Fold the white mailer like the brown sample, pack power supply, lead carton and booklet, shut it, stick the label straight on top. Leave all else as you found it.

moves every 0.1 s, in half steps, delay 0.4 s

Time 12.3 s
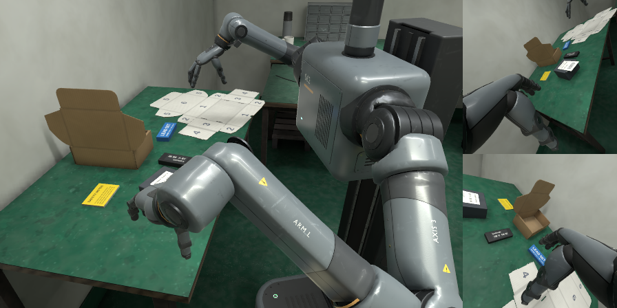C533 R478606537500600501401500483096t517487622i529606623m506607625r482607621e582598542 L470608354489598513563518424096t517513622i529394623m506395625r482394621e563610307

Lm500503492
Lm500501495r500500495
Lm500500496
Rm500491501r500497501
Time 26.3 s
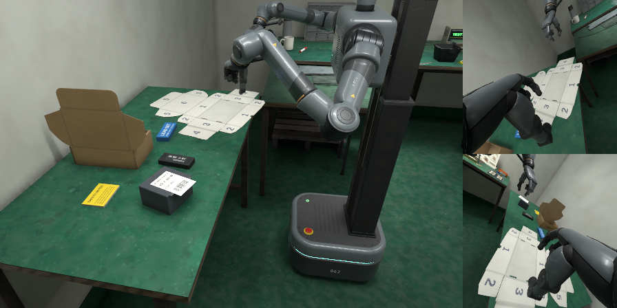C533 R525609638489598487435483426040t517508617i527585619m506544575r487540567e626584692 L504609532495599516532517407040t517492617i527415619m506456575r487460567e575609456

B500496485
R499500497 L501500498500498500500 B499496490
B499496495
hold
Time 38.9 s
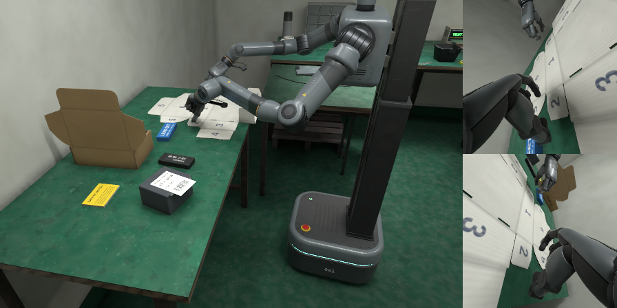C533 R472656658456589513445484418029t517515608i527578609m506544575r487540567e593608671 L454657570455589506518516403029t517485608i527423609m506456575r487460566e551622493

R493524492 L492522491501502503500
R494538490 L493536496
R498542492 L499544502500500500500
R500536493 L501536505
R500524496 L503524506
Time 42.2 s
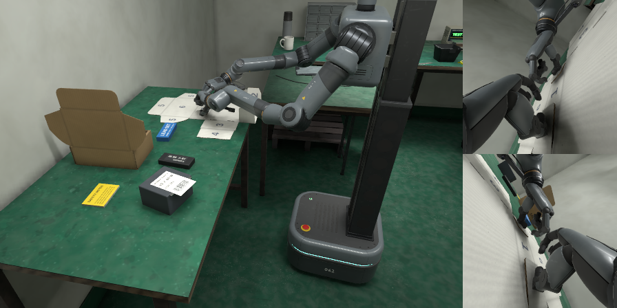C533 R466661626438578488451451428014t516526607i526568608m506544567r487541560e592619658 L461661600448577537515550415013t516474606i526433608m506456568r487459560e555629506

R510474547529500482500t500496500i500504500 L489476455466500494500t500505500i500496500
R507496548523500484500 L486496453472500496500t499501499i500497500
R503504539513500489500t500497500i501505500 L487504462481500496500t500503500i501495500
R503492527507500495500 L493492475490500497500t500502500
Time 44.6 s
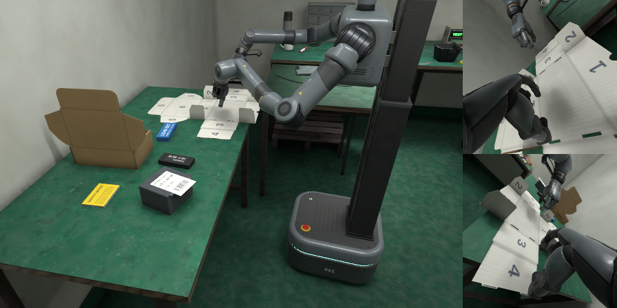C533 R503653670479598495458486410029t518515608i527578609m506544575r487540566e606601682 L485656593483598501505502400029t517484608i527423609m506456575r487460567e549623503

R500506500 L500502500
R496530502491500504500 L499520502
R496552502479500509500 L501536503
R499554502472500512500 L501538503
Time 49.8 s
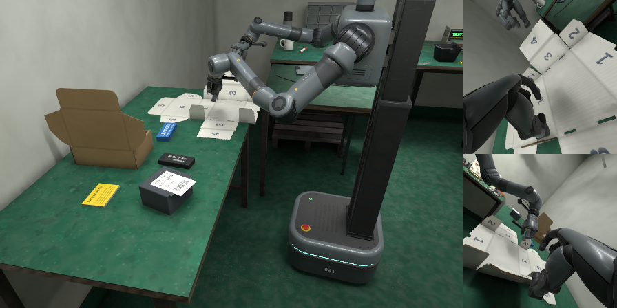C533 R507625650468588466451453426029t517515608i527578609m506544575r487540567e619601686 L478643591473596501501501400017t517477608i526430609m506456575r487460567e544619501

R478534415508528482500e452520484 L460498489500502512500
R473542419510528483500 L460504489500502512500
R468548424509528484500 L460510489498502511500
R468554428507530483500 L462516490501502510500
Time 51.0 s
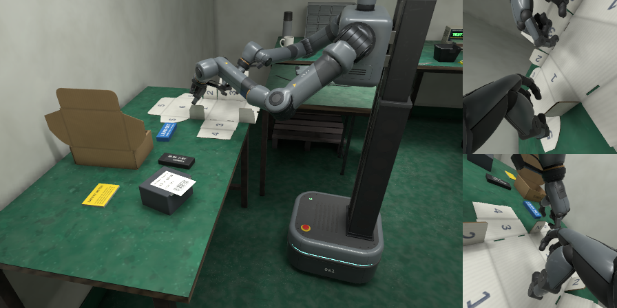C533 R497652606495600498405495470029t517515608i527578609m506544575r487540567e595614667 L456647585452588504494501400017t517477608i526430609m506456575r487460567e541615502

R502500501 L502498501
hold
hold
R500522500 L493512500t500499500i500501500
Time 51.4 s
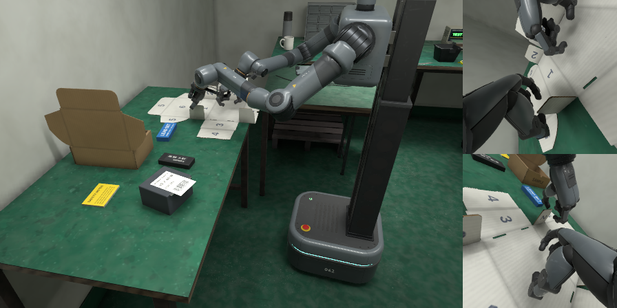C533 R495658604500600500403500477029t517515608i527578609m506544575r487540567e592616663 L455651585450586504493500400017t517477608i526430609m506456575r487460567e542616503

R500544500 L487522502t500495499i499504499m500500498r500500499
R500548500 L487522502t500495500i500504500m500500499r500501500
R499536502500502500500 L490516501t500497499i500503499r500500499
R500526500 L496510500t501491497i499509496m500500498r500500498
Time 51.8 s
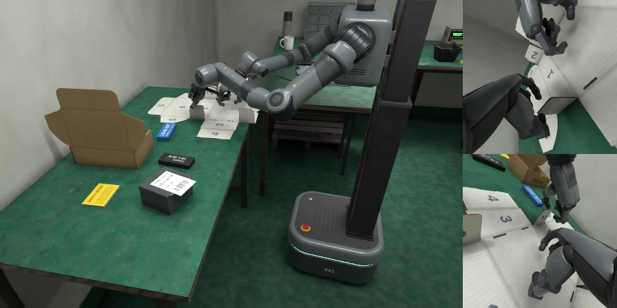C533 R495659604500600500403500477029t517515608i527578609m506544575r487540567e593616663 L455651585450586504493500400017t517477608i526430609m506456575r487460567e542616503

R503520499 Lt500500501i500501501m500500501r500500501
Lt500498500i500504500m500501500r500499500
R502520501 Lt501493498i500508498m500500497r500500497
Lt502485493i499515492m500500497r500500497
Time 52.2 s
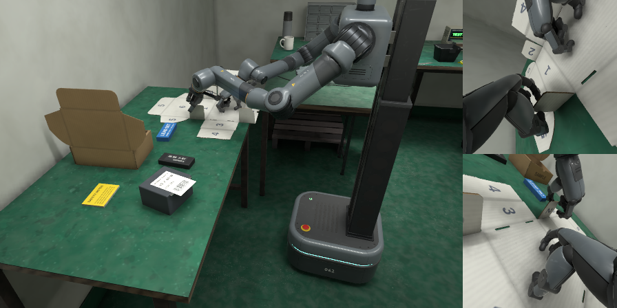C533 R495667604499600500403500478029t517515608i527577609m506544575r487540567e594619660 L452655586450586504493500400008t518471606i526436607m506456573r487460566e541616505

L497502501t502483492i499515492m500500497r500500497
Lt502482492i499512495m500500497r500500497
Lt502482491
Lt503481490i499510495m500500497r500500497
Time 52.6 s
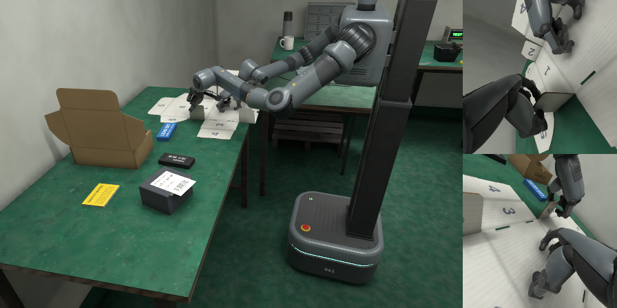C533 R495667604499600500403499478029t517515608i527578609m506544575r487540567e594619660 L452655586450586504493500400001t518467606i525444606m506456572r487460564e541616505

Ri500500501 L497502498t503481489i499513493m500500497r500500497
L506494497t503481489m500500497
L521482496t503482490i499512494m500500497r500499498
Ri500500501 L534478494t502486492i499510495m500500497
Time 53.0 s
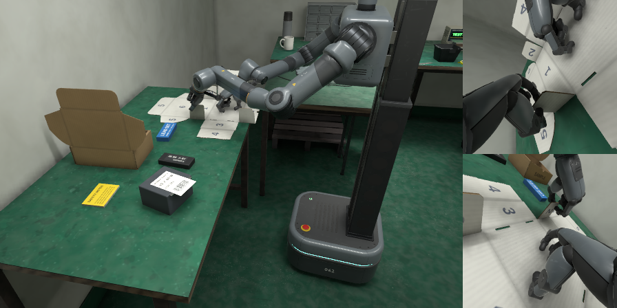C533 R495667604499600500403499478029t517516608i527578609m506544575r487540567e594619660 L453654586450586504493500400000t518464607i524449604m506455569r487460560e541616505

L536482493500500500500t503484490i499512492r500499499e520518477
L538486494t503483489i499515489r500499499
L541490494t504483489i499516488r500499499
L542496495t505481488i499518486
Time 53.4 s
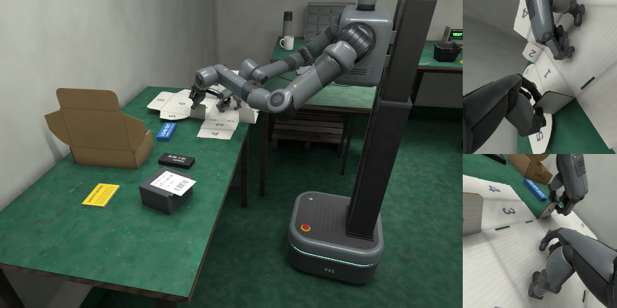C533 R495667604500600500403500478029t517515608i527577609m506544575r487540567e594619660 L456652585449586504493500400000t517462608i524448606m506455565r487459558e542617503

L544502496t505481489r500499500
L545508494i499519485
L544514496
Ri500501501 L541522496
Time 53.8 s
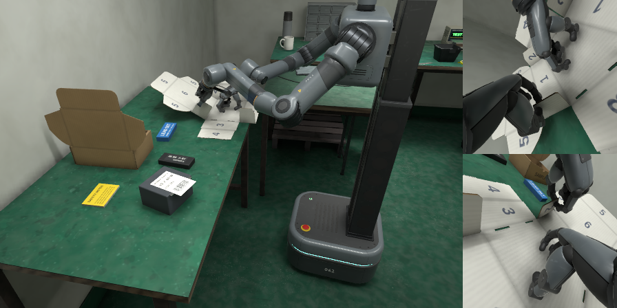C533 R495667604500600500403500477029t517515608i527577609m506544575r487540567e594619660 L464649584449586504494501400000t516462607i524448608m506455564r486458556e546620498

Rt501499501 L540528498i498519483
L534534497
Ri500502502 L526538499
L515542502
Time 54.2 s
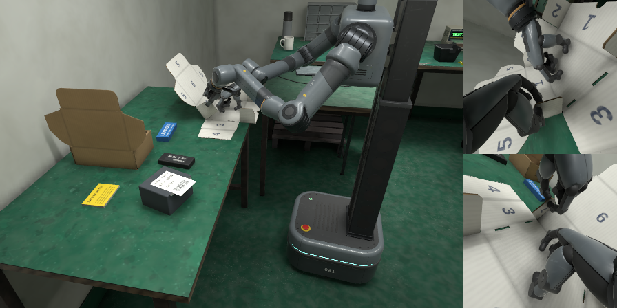C533 R495667604500600500403500477028t517515608i527577609m506544575r487540567e594619660 L473649582448586504494501400000t516462607i524448609m506455564r486457557e552623493

R499516502500500500500 L505540503t505481491i499520482
R500496504499506506500 L498532503
R506472506497512512500e524506514
R529458505498516520500i500501500
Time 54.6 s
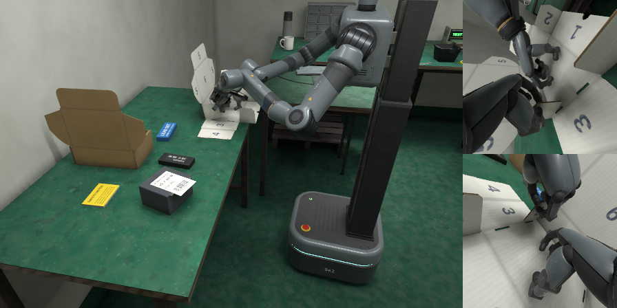C533 R495667604499600500403499477028t517515608i527577609m506544575r487540567e594619660 L479653581448585504494501400000t517462607i524448609m506455564r486457557e557626490

R558462499499518522500t500501500i500499499 Lt504478488i499516489
R575472490500520523500t499501499
R576478484500520523500i500499499
R576494477499520522500
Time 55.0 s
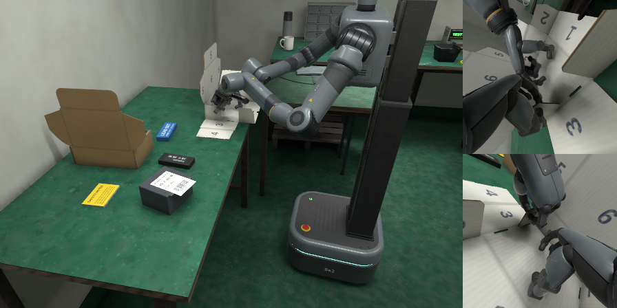C533 R496663605492600499402492483030t518514609i527579611m506544575r487540567e596620662 L480656581449586504494502400000t517463607i524449607m506455564r486457557e558627490

R573508471499520522500e573536478
R569518464500520523500e566534469
R563524460500518521500e561530463
R538518474499510513500
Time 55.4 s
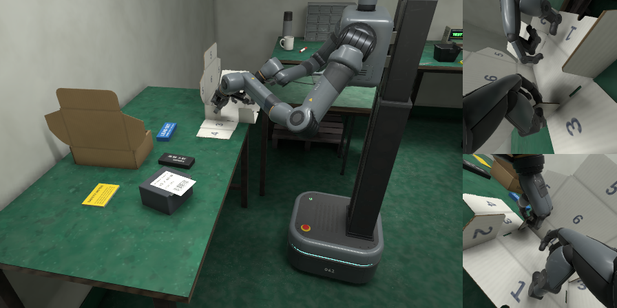C533 R512656602475597501403475497029t517515608i527578609m506544575r487540567e612627663 L480656581449586504494501400000t517463607i524449607m506455564r486457557e558627490

R512510491
hold
hold
hold
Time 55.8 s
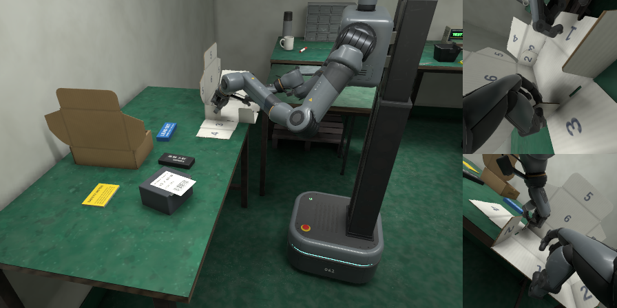C533 R527660594459591505409459511029t517515608i527578609m506544575r487540567e628635656 L480656581449586504494501400000t517463607i524449607m506455564r486457557e558626490

hold
R494502503
hold
hold
hold
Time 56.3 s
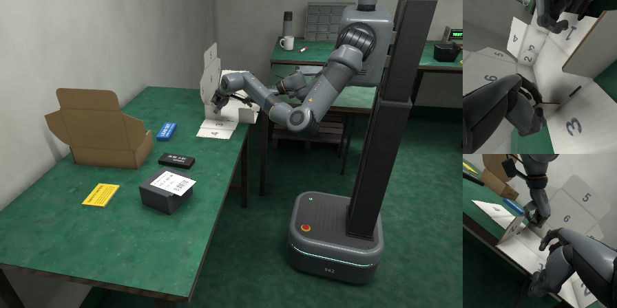C533 R527660594459591505410459510029t517515608i527578609m506544575r487540567e629635656 L480656581449586504494501400000t517463607i524449607m506455564r486457557e558626490

R488534500500502500500 L495520501
R479560500 L495522501
R474550501498502499500 L495526501
R469524505 L495530501
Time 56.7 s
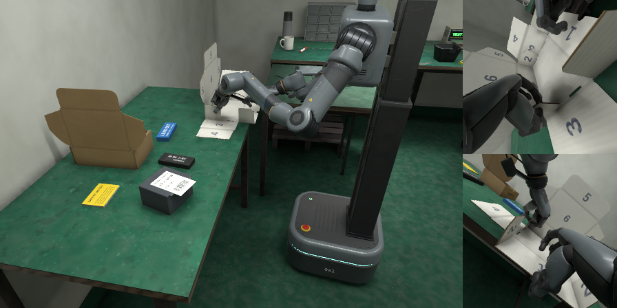C533 R526660594459591505409459510029t517515608i527578609m506544575r487540567e628635656 L480656581449586504494501400000t517463607i524449607m506455564r486457557e558626490

R468506507
R470496508t500502500i500497500
R478480506i500497499r500500499e481496505
R486462504t501507499i500493498m500500497r500500498e483494509
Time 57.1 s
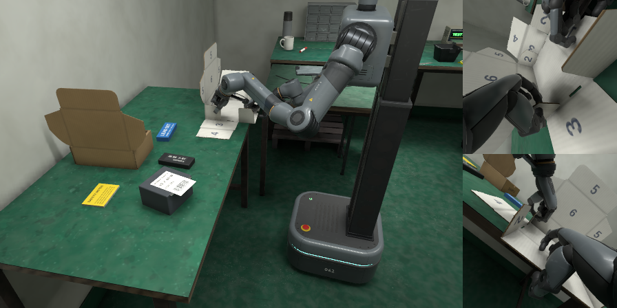C533 R523669594459591505410459512029t517515608i527578609m506544575r487540567e628636653 L480656581449586505494502400000t517463607i524449607m506455564r486457557e558627490

R486454504497498501500t501514497i499488496r500500497
R483454506493496500500t501516496i499488496m500500497r500500497
R477458508486494496500t502519494i499488495m500500497r500500497
R472466509481492493500t502513497i500495499m500500497r500500497
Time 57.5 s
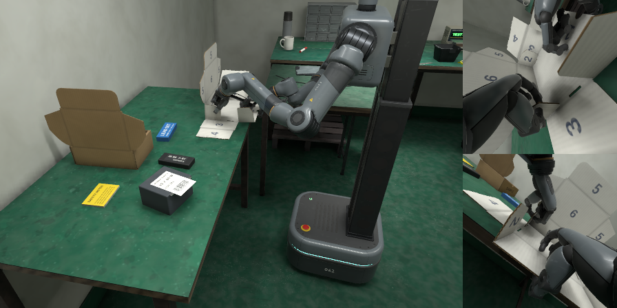C533 R518666595459591505410459512027t517516608i527575609m506544575r487540566e624636653 L480656581448586505494502400000t517463607i524449607m506455564r486457557e558627490

R467472509476492490500t502513496i500494499m500500497r500500497
R465478508472492488500t501508498i500498501m500500497r500500497
R465484508472492488500t501512496i499495500m500500497r500500497
R464488509474492489500t500499500i500507505m500500506r500500503 L497530501497502498500
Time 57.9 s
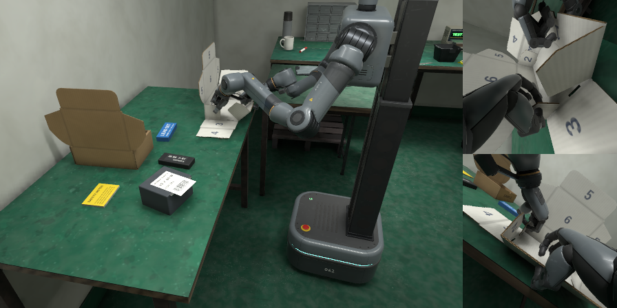C533 R516657596460592497409461512007t518529605i525560603m506544570r487540563e622634656 L480656581448586505494502400000t516463607i524449607m506455564r486457557e558627490

R467492509477494489500 L497530501498502508500
R472498509481496489500t501498500m500500507r500500507e480482518 L496528500498502520500
R480502507487498490500 L497530501499502530500
R483502506r500500503 L497530501499502534500
